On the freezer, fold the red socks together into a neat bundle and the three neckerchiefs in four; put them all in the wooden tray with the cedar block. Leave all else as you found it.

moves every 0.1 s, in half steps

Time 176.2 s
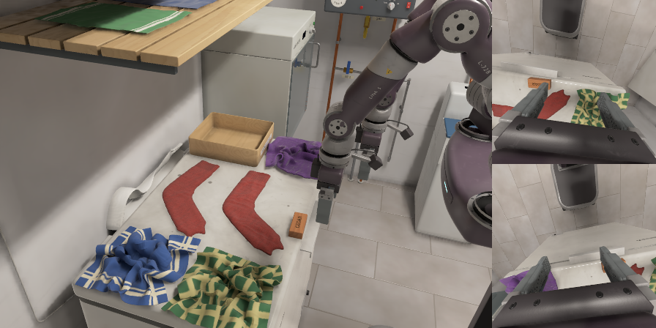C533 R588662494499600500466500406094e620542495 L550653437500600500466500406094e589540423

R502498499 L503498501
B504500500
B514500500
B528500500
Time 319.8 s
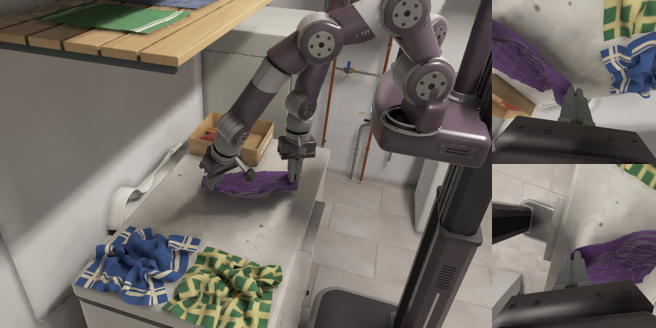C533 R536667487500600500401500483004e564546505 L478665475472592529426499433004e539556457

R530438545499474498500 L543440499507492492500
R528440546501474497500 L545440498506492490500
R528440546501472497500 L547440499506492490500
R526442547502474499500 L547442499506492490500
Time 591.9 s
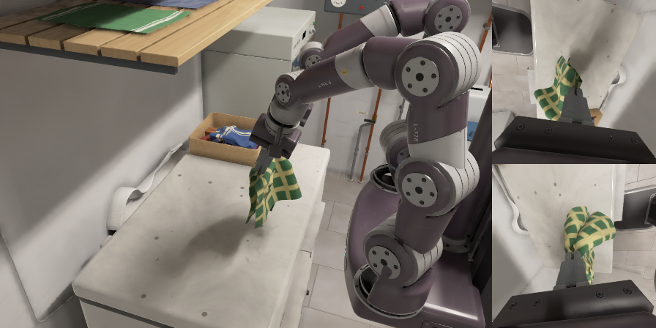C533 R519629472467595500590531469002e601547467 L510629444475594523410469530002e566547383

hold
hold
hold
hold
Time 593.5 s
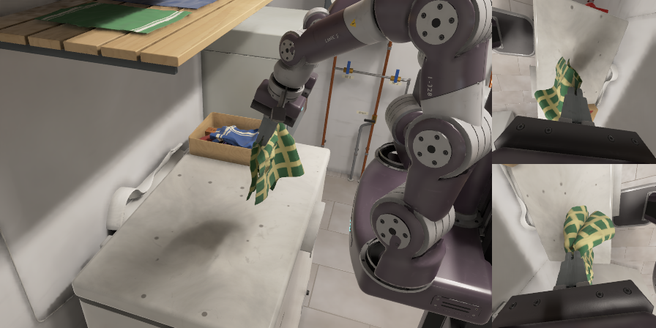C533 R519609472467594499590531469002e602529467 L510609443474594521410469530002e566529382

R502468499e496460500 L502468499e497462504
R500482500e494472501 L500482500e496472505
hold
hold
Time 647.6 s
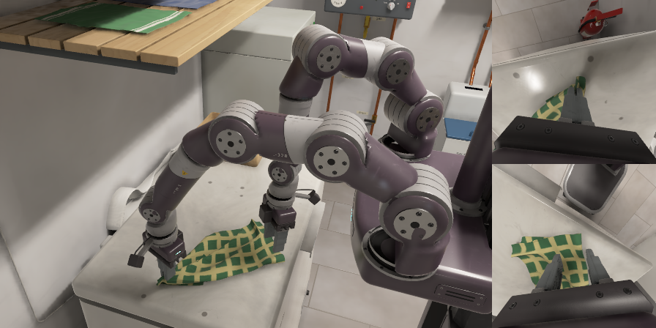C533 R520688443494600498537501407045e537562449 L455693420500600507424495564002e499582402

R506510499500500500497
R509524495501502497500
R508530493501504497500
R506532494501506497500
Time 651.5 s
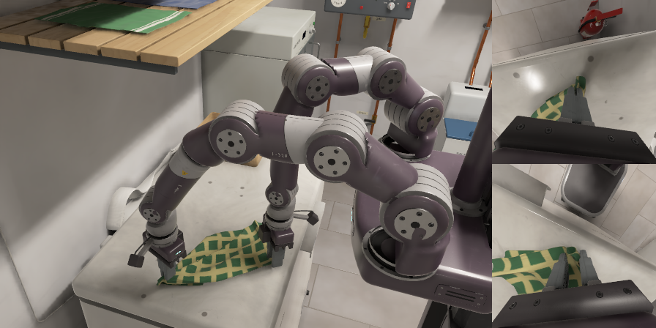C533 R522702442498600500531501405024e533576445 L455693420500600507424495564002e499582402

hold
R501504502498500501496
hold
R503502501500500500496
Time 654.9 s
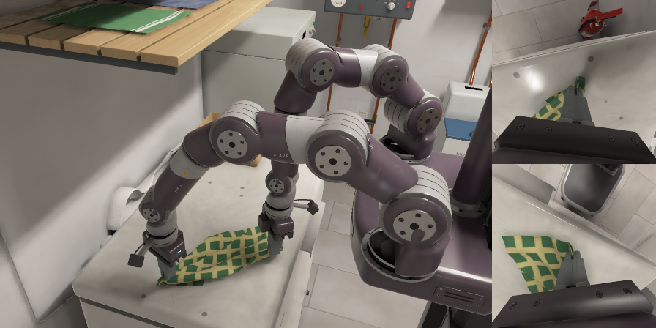C533 R521694442497600498532500405003e534568447 L455693420500600507424495564002e500583402

hold
hold
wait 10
R503498501
hold
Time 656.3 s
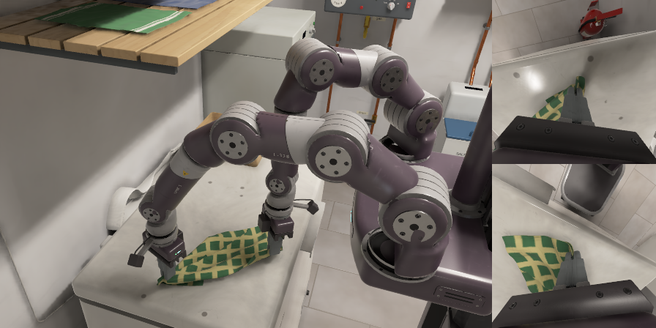C533 R521694442497600498532500405003e534568447 L455693420500600507424495564002e500583402

Re498502501 Le500504500
hold
hold
R503488510500496500500 L504490498501498502500
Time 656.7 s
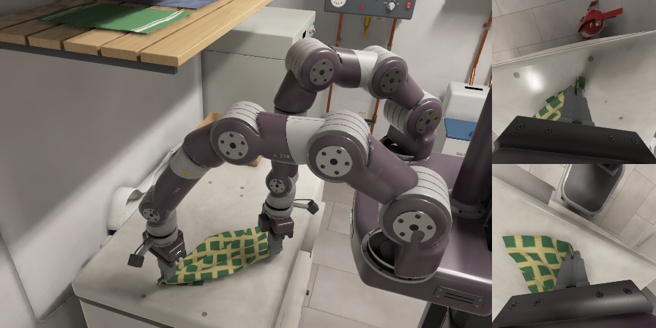C533 R521694442497600498532500405003e534568447 L455693420500600507424495564002e500583402

R501478518500490500500 L506482494502498504500
R499472523502486499500 L510476492500498504500
R501472527501486497500 L510474492501498506500
R499474528501486497500 L508476493503498505500
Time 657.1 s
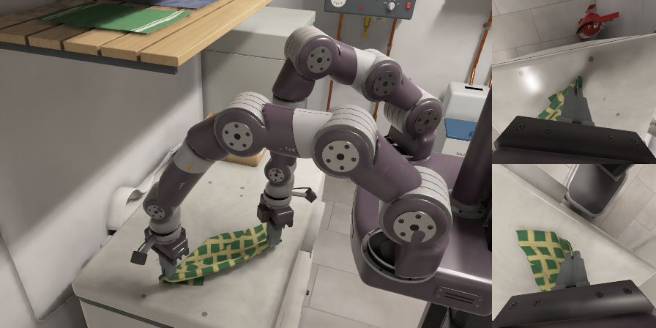C533 R520689447497600498541499409003e534562451 L456688418496600509423491563002e502577400

R498474529502486499500 L506476494502496504500
R499476530502484499500 L508476493500496504500
R495478532503482501500 L510476492501494506500
R492478534503482501500 L509478495503494505500
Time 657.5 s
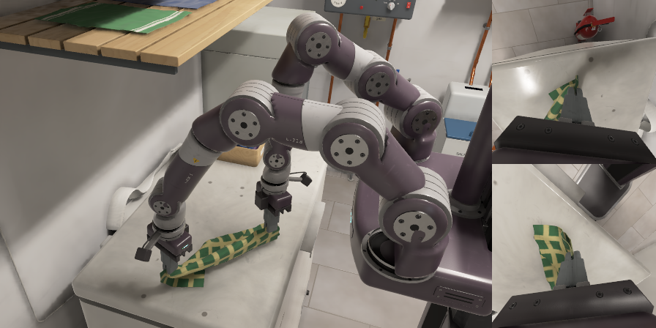C533 R518683454498600498552500414003e535557457 L458683417491599510421487560002e504571399

R489478534501482502500 L509478495503494505500
R484480534501482502500 L507480496503494505500
R484482534501484502500 L505482497502494504500
R483484532501484502500 L505484497502494504500
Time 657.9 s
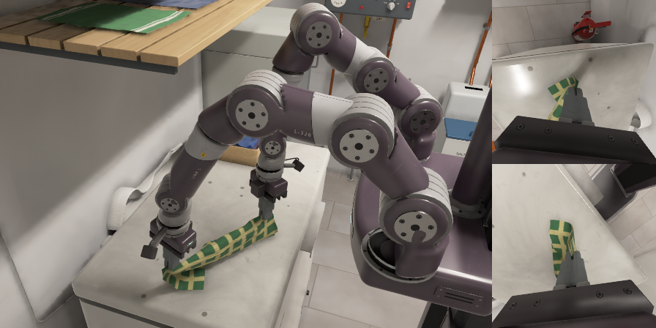C533 R515679461497600499563501422003e536554463 L459679416487599512419483556002e507567397

R484486529500484500500 L508484498502496504500
R485490527500486500500 L506486499502496504500
R486492524501488502500 L504490500502496504500
R491496516501492502500 L503492501
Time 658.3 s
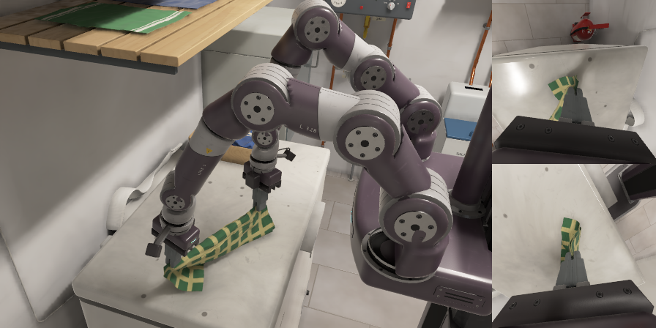C533 R511677467496600498571501430003e537553468 L460677416485598513417480553002e509564397

hold
R503498501
hold
hold
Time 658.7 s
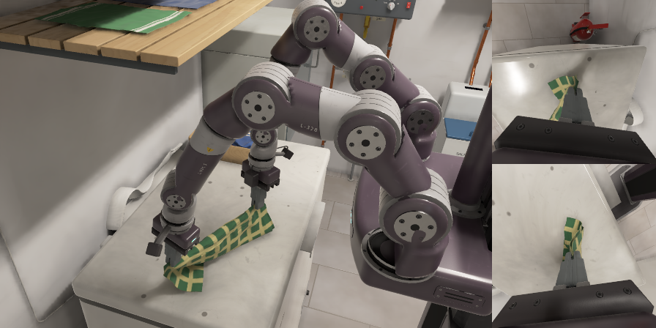C533 R510676468496600498572502431003e537553468 L460676416485598513417480553002e509564397

hold
Re505502502 Le502502499
Re510504501 Le506506499
R502496499e514506501 L502496499e510508497
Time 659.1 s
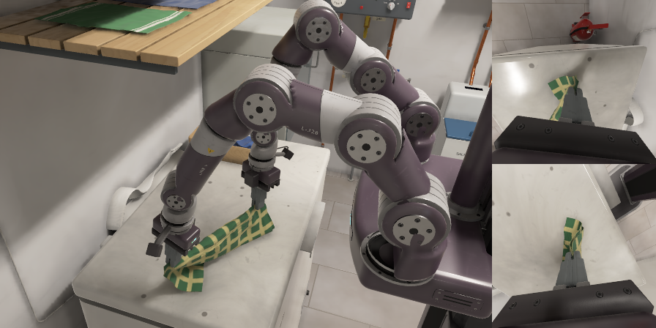C533 R510676468496600498572502430003e538554468 L460677416484598513417480553002e509564396

Re519506501 Le511508496
Re522510502 Le511510496
R503498501e523512501 Le514512497
Re526514502 L503498501e514516497
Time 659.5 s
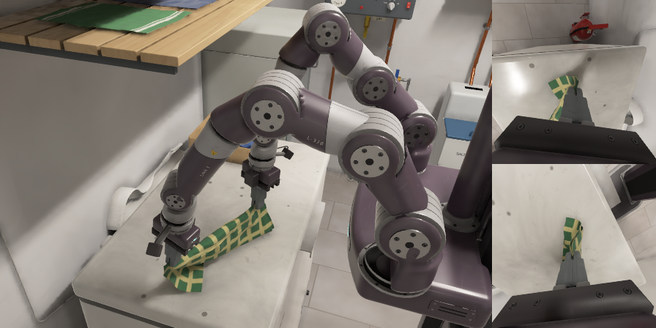C533 R510676468496600498572502431003e543556468 L460676415484598513417480553002e512567396

Re526516502 Le516516496
Re526516502 Le516516496
Re523516501 Le513516495
R503500501e519516501 Le511516496
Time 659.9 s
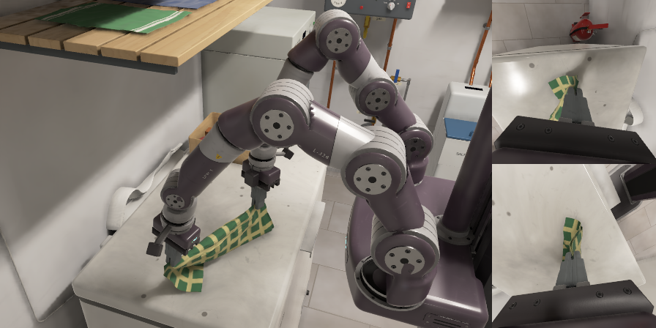C533 R510676468496600498572502430003e549559468 L460676416484598513417480553002e516570395

Re516516500 Le510514497
Re513512502 L500500500e508512498
R502500499 Le504510498
hold
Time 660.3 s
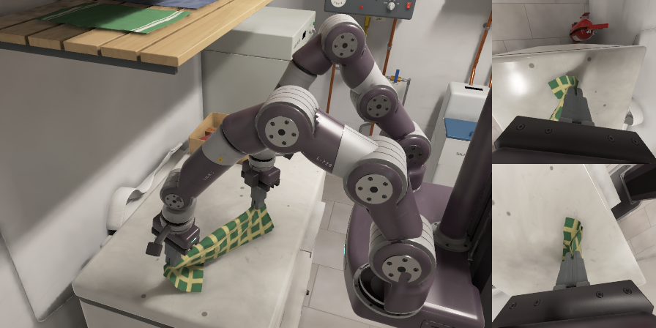C533 R510676468496600498572502430003e552561468 L460676416485598513417480553002e518572394

hold
hold
R496486509499496503500 L504486500501496502500
R491472516501490506500 L508472498501494502500
R488464520502486508500 L510462497501494502500
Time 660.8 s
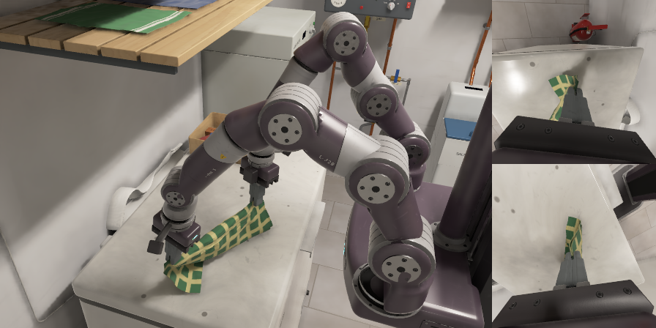C533 R509673469494600498574504433003e554560469 L460673415484598513416479551002e520570393

R483462523503486510500 L510460497503494501500
R480462525503484510500 L508460498503494501500
R476462527506482511500 L508462498503492501500
R474464528506482511500 L511464499503490501500
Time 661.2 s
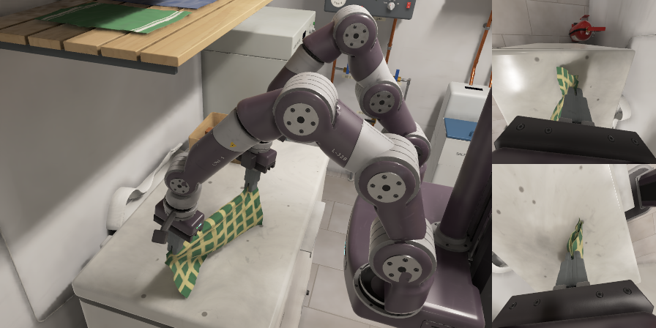C533 R504665475486599500581511443003e559557471 L462665415482597514414478546002e525565392

R474466528505482509500 L512464500501490502500
R474468528507482508500 L512468500501490502500
R474472528507482508500 L512472500503492501500
R473476526507484508500 L510474501503492501500
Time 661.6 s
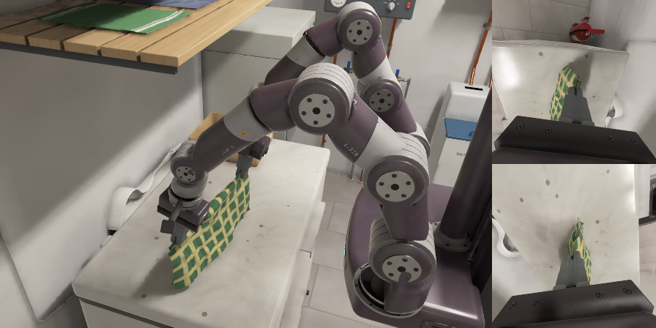C533 R498658481480598501588518456003e561556473 L464658415480597515411476539002e530561390

R474480523506486506500 L513478502502492499500
R478482522506486506500 L513482502502492499500
R482486517505488504500 L508486502500492500500
R490492510504494503500 L505492502
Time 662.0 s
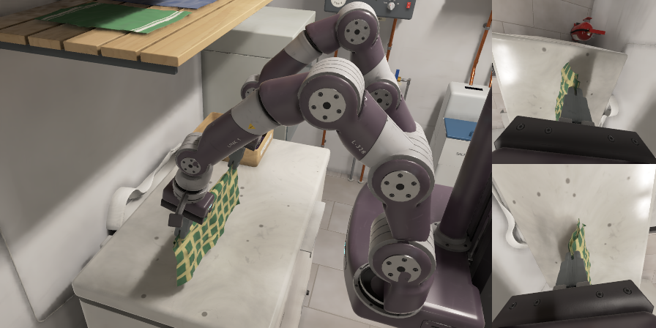C533 R492655486476597502591523466003e561556474 L466654416480597515409476533002e533559390

hold
L502498499
hold
hold
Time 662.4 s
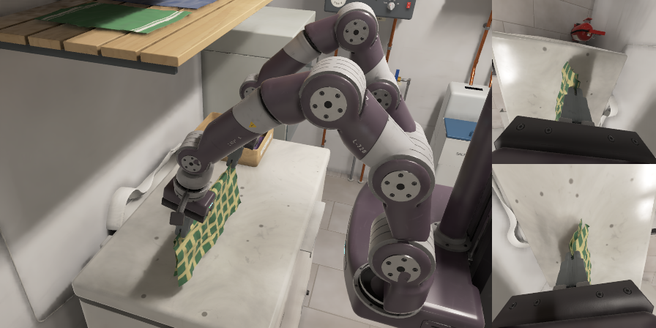C533 R492654486476597503591524467003e560556474 L467654416480597515409476533002e533559390

hold
hold
hold
hold
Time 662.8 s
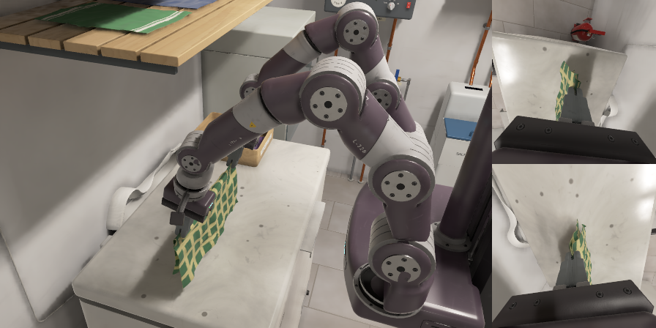C533 R492654486476597503591524467003e560556474 L467654416480597515409476533002e533559390

hold
hold
hold
hold
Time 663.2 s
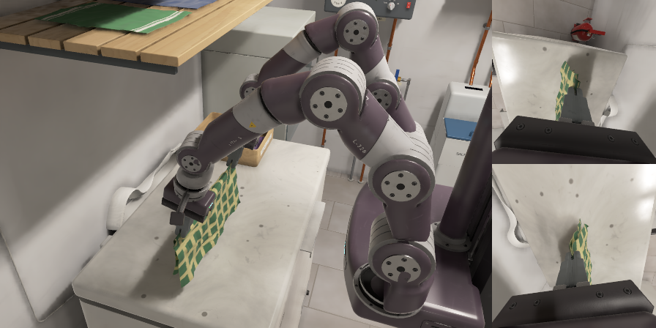C533 R492654486476597503591524467003e560556474 L467654416480597515409476533002e533559390

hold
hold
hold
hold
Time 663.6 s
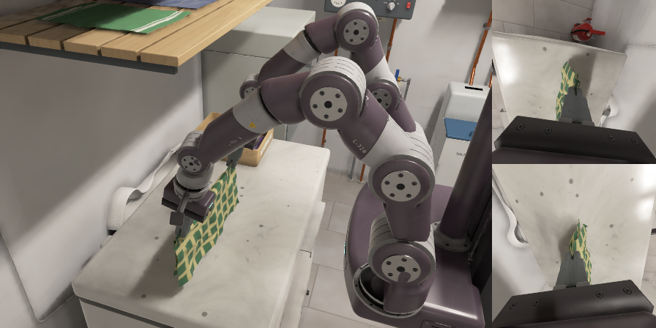C533 R492654486476597503591524467003e560556474 L467654416480597515409476533002e533559390

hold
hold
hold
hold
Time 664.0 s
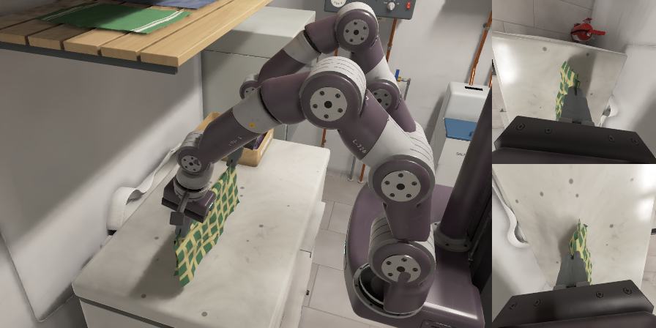C533 R492654486476597503591524467003e560556474 L467654416480597515409476533002e533559390

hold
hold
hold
R502510499 L502512499
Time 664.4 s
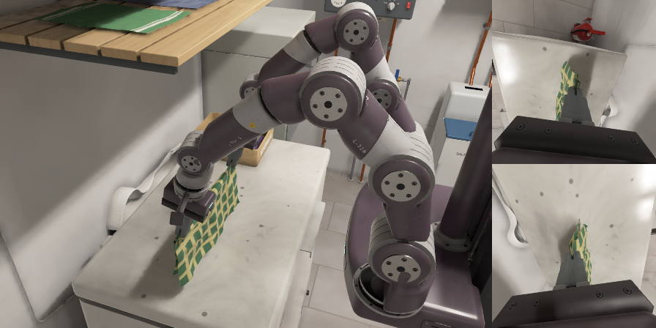C533 R492654486476597503591524467003e560556474 L467654416480597515409476533002e533559390

R504522498 L502524499500500500500
R504530498501500497500 L502532499
R505534497 L504534498499500498500
R510534497501500497500 L508534498498502496500
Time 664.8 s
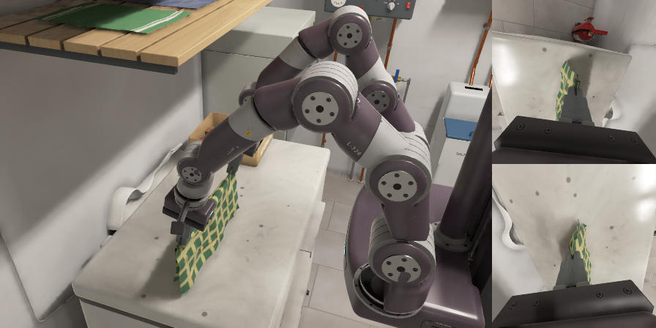C533 R492661486477597503592523467003e557558475 L467661416481597515408477533002e530562391

R516534496 L514534497
R523534492498500496500 L522536495498500496500
R528534489498500496500 L529536491
R531534490500500496500 L531534490500500496500
